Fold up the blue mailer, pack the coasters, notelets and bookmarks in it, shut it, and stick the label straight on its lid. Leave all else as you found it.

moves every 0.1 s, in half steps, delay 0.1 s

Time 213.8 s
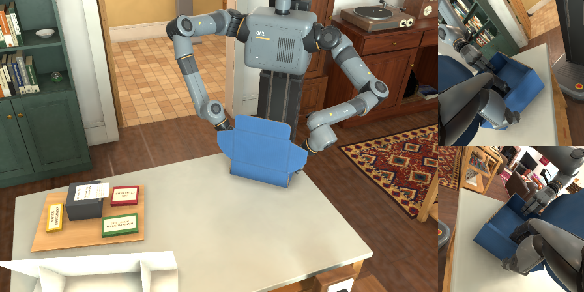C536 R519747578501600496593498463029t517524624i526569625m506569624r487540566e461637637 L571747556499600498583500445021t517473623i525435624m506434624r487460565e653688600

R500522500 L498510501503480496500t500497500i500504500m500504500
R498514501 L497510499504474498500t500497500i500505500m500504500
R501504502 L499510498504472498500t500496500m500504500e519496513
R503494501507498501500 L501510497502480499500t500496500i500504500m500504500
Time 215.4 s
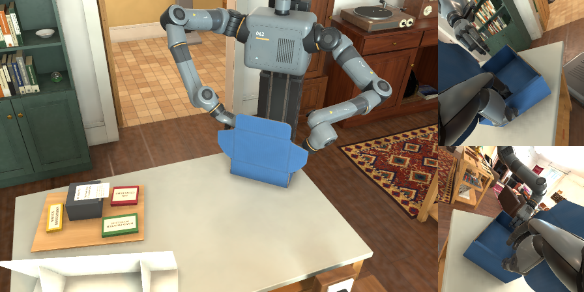C536 R519729579516598493591483464029t517524624i526569625m506569624r487540567e454630647 L570747556500600499593500463003t517466623i524447625m506446623r487459561e657688603

Li498520490r500499497
R502502499
hold
Lr500499498
R502500499
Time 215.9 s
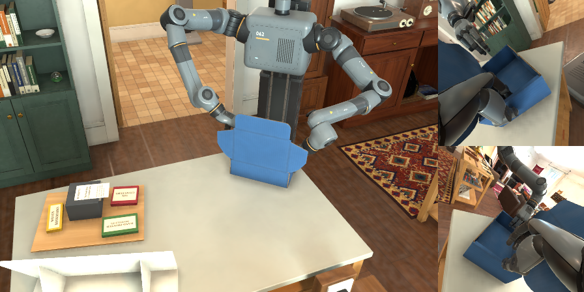C536 R519729579516598493591483464029t517524624i526569625m506569624r487540567e454630647 L570747556500600500593500463003t517466623i524447625m506446624r486457557e657688603

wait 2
Rt500498500i500504500m500501500
Rt499484502i502519500m500511501r500500506
Rt499462498i504541494m500532498r500510528
Rt500449487i505548486m500548490r497548547
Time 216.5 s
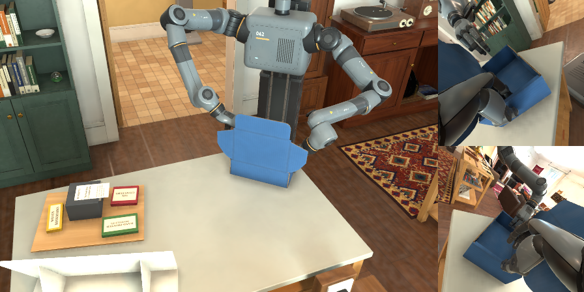C536 R519729579516598493591483464060t516508625i527589625m506582625r487540576e454630647 L570747556500600500593500463003t517466623i524447625m506446623r486457556e657688603

Rt501456482i504540483m500544486r494575536
Rt501473484i503523486m500532484r493575511
hold
Rt499484490
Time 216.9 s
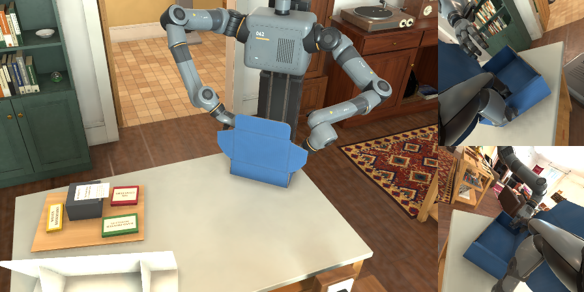C536 R519729579516598493591483464096t518477617i532629607m506629609r481621610e454630647 L570747556500600500593500463003t517466623i524447625m506446623r486457556e657688603

Rr499510494
hold
Rt500497497
Rt500499499
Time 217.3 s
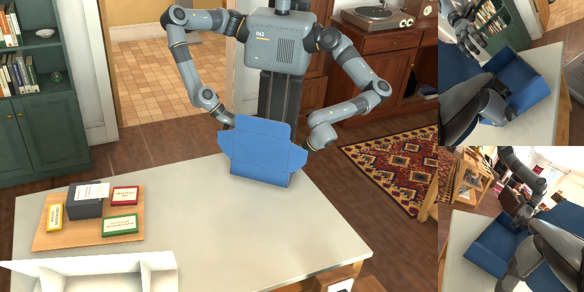C536 R519729579516598493591483464096t517464607i532630606m506631607r480630604e454630647 L570747556500600500593500463003t517466623i524447625m506446623r486457556e657688603

R489488510t500505504i499495505m500495505r501494505
R470466530t500509508i499489509m500489509r501489510 Li498521489m500515492
R457448545t500511509i499488510m500489510r501489509 L504504498504500503500
R453444549t500511507i499487509m500488509r501488509 L505500497506500513500
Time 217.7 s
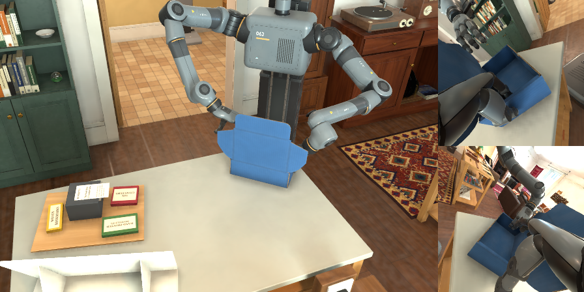C536 R512721586516598493591482463096t517473615i531619615m506621616r481620613e451624655 L570747556497600501593503463003t517466623i524447625m506446624r486457556e657688603

R467462529502504499500t500511505i499489507m500489507r501494504 L507496497507498519500
R493492495503512501500i499494504m500494504r501495503 L508490498508498521500
R507512472505522502500i500496502m500496502r500495503 L504482498509500518500
R508518474505530502500t500503501m500498501 L501472497505500511500
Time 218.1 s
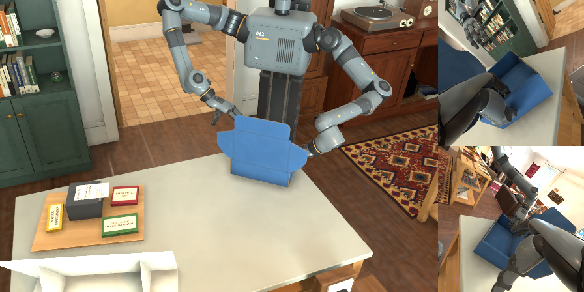C536 R510719586515599493588484455096t517482620i530611621m506613622r481613617e450621660 L571745556485599506592517464003t517465622i524446625m506445625r486457556e659689605

R502518481503536501500t500494498i500496502m500497502 L500460500503500505500
R500516487503538501500t500507503i499491504m500494502 L499452503
R499516489503538501500t500504501i500499500m500499500 L500448491
R500516487503536501500t500502500i500503498m500501499 L502444468t506467484i498523488
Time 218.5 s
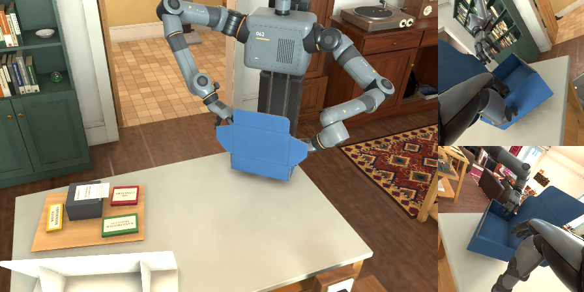C536 R511723582512599493572486432096t517485621i529604624m506608624r482611619e448626661 L571735555483598507591519464003t517465622i524446625m506445625r486457556e660686604

R499516483504536503500t500498499i501506498m500503499 L505444446
R497514484504536503500i500503499 L503448437
R497514488503536501500 L500450436
R494512487501536502500 L497450437501498502500
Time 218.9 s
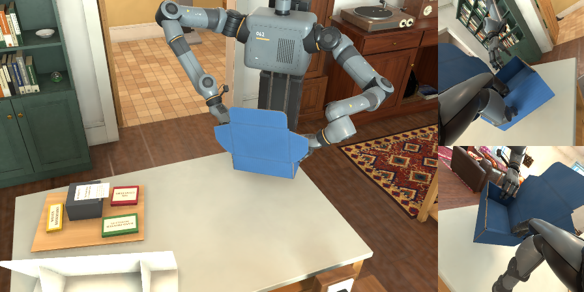C536 R510726579508599493550490414096t517484620i530610621m506611622r482610619e446632661 L572723542483598508591519464003t516464622i524445625m506444625r486457556e654682597

R494508487502536504500 L495448438t506468485i498524488m500518489
R493508490504536503500e503512488 L493444439
R491508491505536502500e503506488 L494452454
R491502491503536501500e505506487 L498478481
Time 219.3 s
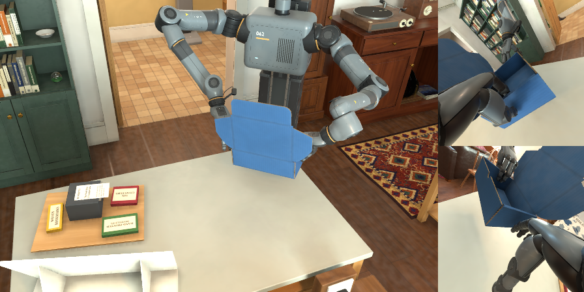C536 R508728576505600494525493403096t517484620i530610621m506611622r482610619e446635660 L570712530483598508592519465003t516465622i524446625m506445625r486457556e646677589

R489498492503536501500 L501498497
R490496494504536503500
R488494494504536503500
R486492493504536503500
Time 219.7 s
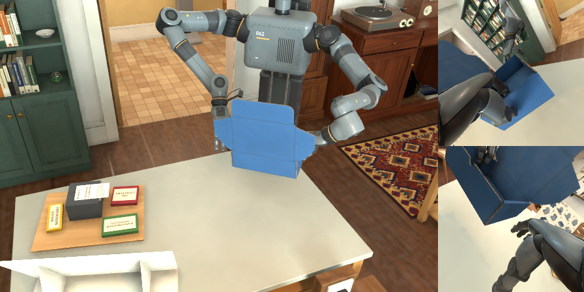C536 R505727575502600495497496400096t517484620i530610621m506611622r482610619e448636657 L570712529482598507592519465003t516465622i524446625m506445625r486457556e645677589

R482490495504534503500
R478484495503532501500
R461468492503524501500e502474508
R438450490e494460534
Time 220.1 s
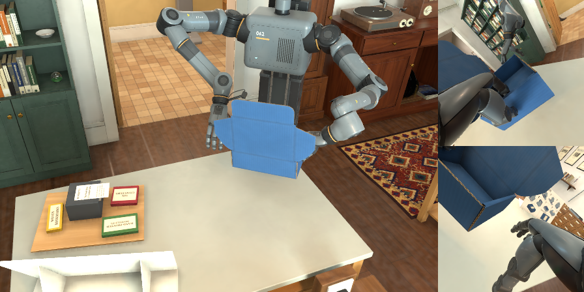C536 R498722573500600498473498404096t517484620i530610621m506611622r482610619e448633656 L570712529482598507592519465003t516465622i524446625m506445625r486457556e645677589

R443452492
R471476496
R495494498
hold
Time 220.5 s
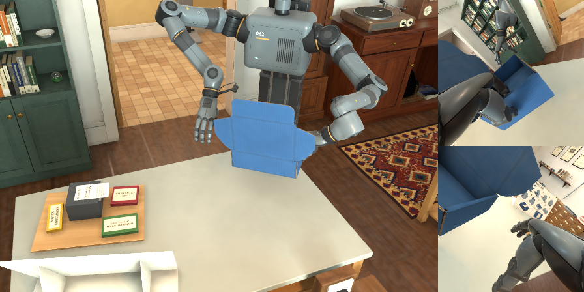C536 R492717572500600498473498404096t517484620i530610621m506611622r482610619e447629661 L570712529482598507592519465003t516465622i524446625m506445625r486457556e645677589

R502500499
hold
Lt507467485
R497498504
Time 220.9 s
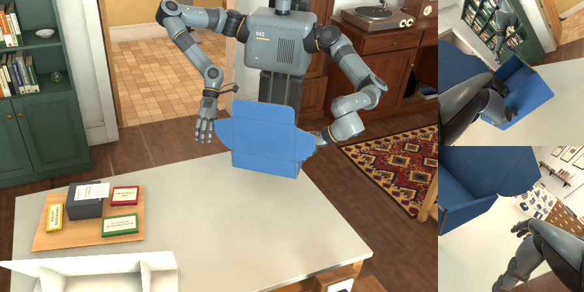C536 R492717572500600498473498404096t517484620i530610621m506611622r482610619e447629661 L570712529482598507592519465003t517465622i524446625m506445625r486457556e645677589

L501498502
hold
hold
hold
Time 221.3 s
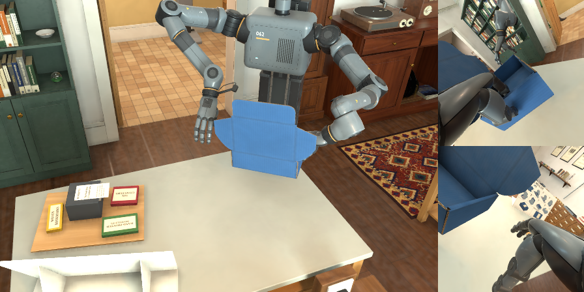C536 R492717572500600498473498404096t517484620i530610621m506611622r482610619e447629662 L570712529482598507592519465003t517465623i524446625m506445625r486457556e646677589

B499500498
B498500490
L500498500 B495500478
L498498501 B492500466
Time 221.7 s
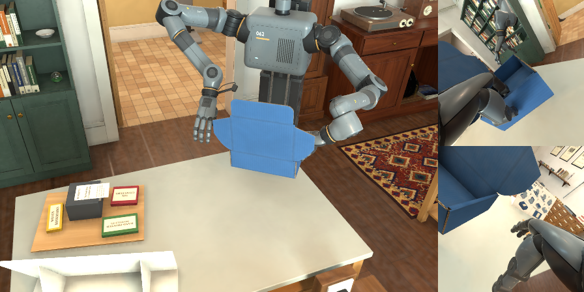C536 R489717575499600498470498404096t517484620i530610621m506611622r482610619e447629666 L567712530482598508591519462003t517465623i524446625m506445625r486457556e643677588

R495500504 L495496504 B490500456
L495496504 B488501447
B486501439
R499498503 Lt507468485i498525487 B484501433
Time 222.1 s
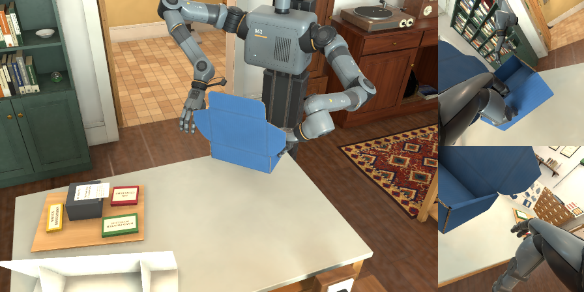C536 R474717595499600498456498410096t517484620i530610621m506611622r482610619e447629691 L543712538484598511584519449003t517465623i524446625m506445625r486457556e628677582

B483501429
L499498503 B483501425
B482501423
R501500502500502500500 B482502422
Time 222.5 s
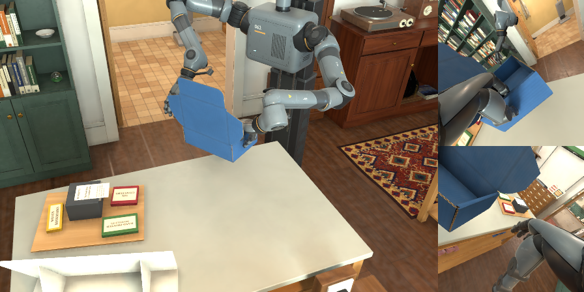C536 R458717626499600499437498423096t517484620i530610621m506611622r482610619e454629726 L513712555487598514570519431003t518465623i524445625m506446625r486457556e606677579

B482502424
B483501428
B484501434
L504500498501500502500 B485501439
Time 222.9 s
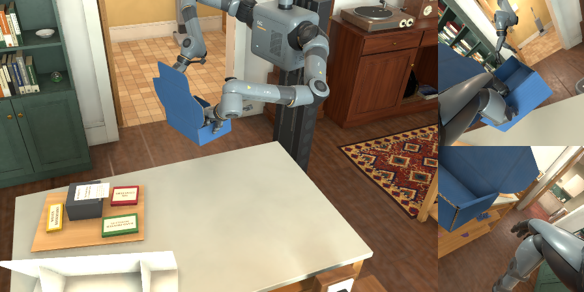C536 R451717660499600499421498439096t517484620i530610621m506611622r482610619e469629758 L488712578490598516553519417003t518465623i524446625m506446625r486457556e584677581

R501500497 B487501446
B490501456
L501498497 B492501466
R500500496 L500500496 B494501476
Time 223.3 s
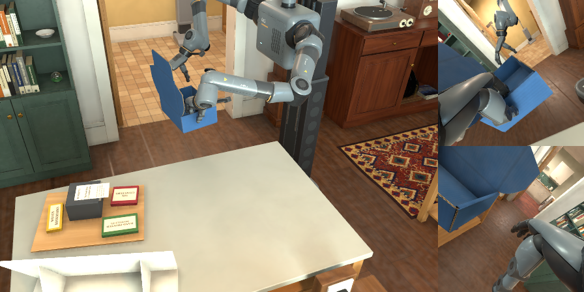C536 R450717683498600499412498452096t517484620i530610621m506611622r482610619e482629776 L475712597493598518539519410003t518465623i524446625m506446625r486457556e571677585

B497500487
R500500496500498500500 L503500496 B501500496
B506500499
B512500498
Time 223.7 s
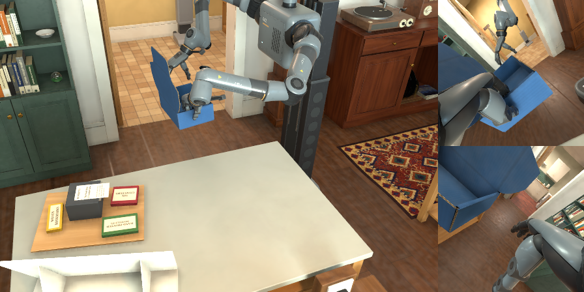C536 R450716684498600499412498453096t517484620i530610621m506611622r482610619e483629778 L473712598493598518538519410003t518465623i524446625m506446625r486457556e568677585

Lt505468485 B519500495
B526500493
B533500491
B539500490
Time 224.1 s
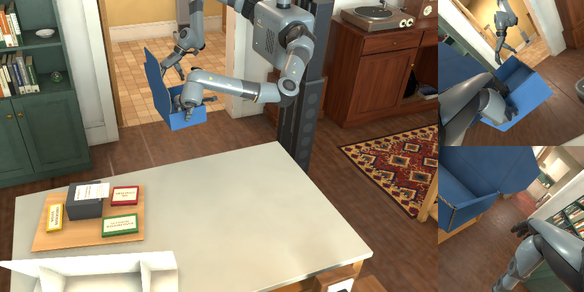C536 R439716682498600499411498454096t517484620i530610621m506611622r482610619e474629775 L462712595493598518537519409003t517465623i524446625m506446625r486457556e556677581

B544500489
B549500489
B554499488
B558499487
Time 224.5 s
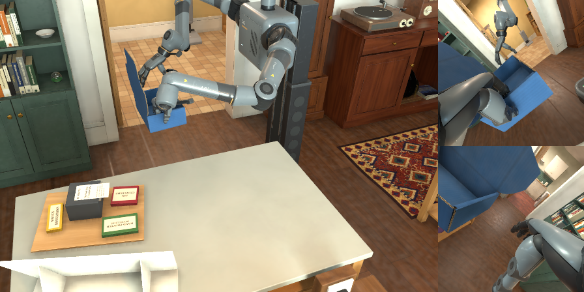C536 R415716678498600499410498457096t517484620i530610621m506611622r482610619e456629771 L435712590494598518534519408003t517465623i524446625m506446625r486457556e533677574

B561499488
B564499489
B566499487
B568499487
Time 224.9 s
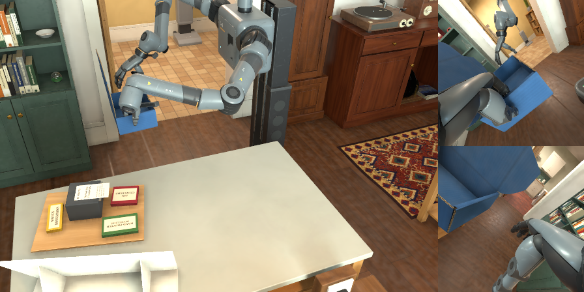C536 R387717674498600499408498460096t517484620i530610621m506611622r482610619e432629766 L404712586494598519530519407003t517465623i524446625m506446625r486457556e501677566

B568499487
B568499487
B568499487
B567499488
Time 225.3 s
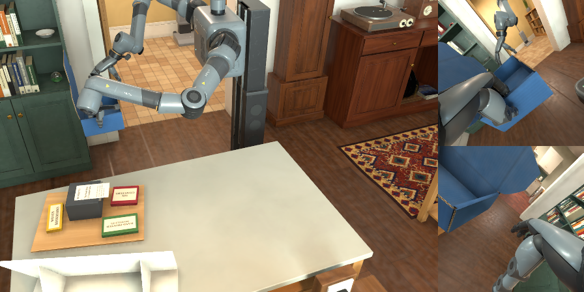C536 R362717671498600499407498464096t517484620i530610621m506611622r482610619e407629761 L375712583495598519527519406003t517465623i524446625m506446625r486457556e467677558

B564499488
B561499489
Li498526486m500516490 B558499490
B554500491
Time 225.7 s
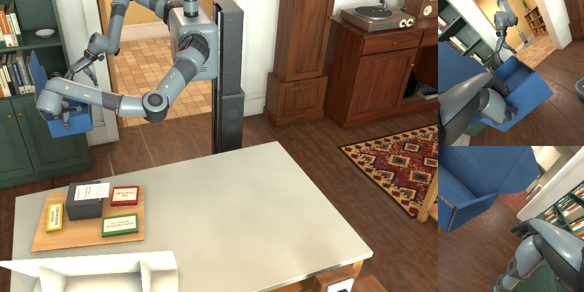C536 R332717669498600499405498468096t517484620i530610621m506611622r482610619e383629757 L341712580496598519523519405003t517465623i524446625m506446625r486457556e436677553

B549500491
B544500491
B539499491
B533500493
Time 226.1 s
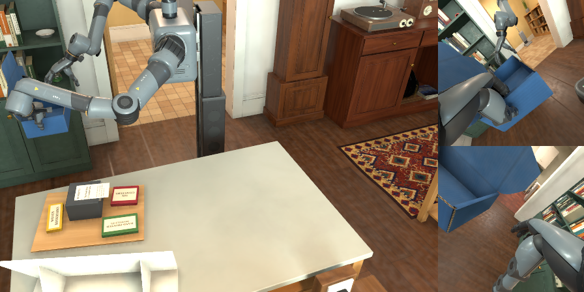C536 R315717669499600499405498470096t517484620i530610621m506611622r482610619e366629755 L322712579497598519521519404003t517465623i524446625m506446625r486457556e414677549

B527500496
B520500497
B513500497
Lt505469486 B506500499
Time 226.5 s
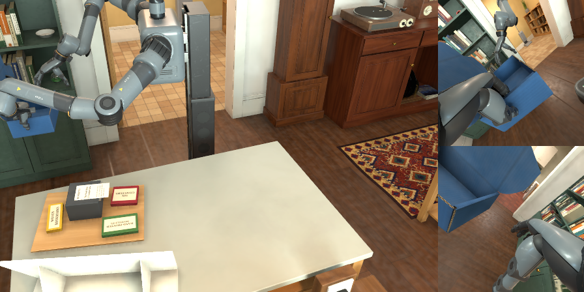C536 R306717668499600499404498471096t517484620i530610621m506611622r482610619e358629754 L312712579497598519520519404003t517465623i524446625m506446625r486457556e403677548

B501500503
B500500509
B500500517
B500500526
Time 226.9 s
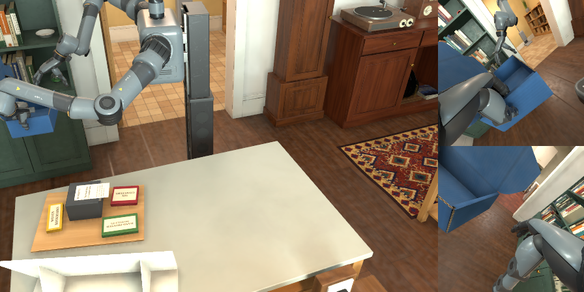C536 R306717666498600499405498469096t517484620i530610621m506611622r482610619e356629752 L314712576496598519522519404003t517465623i524446625m506446625r486457556e405677547

R500500496 L500502496 B500500533
B500500539
B500500545
B500500551
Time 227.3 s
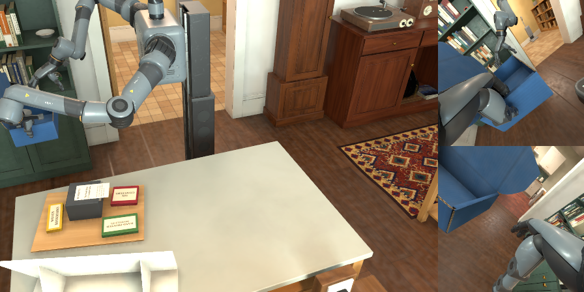C536 R307717649498600499409498458096t517484620i530610621m506611622r482610619e346629741 L325712561494598518533519407003t517465623i524446625m506446625r486457556e419677543

L502498499 B499500557
R499500498 B499500562
B500500567
L502498499 B501500571
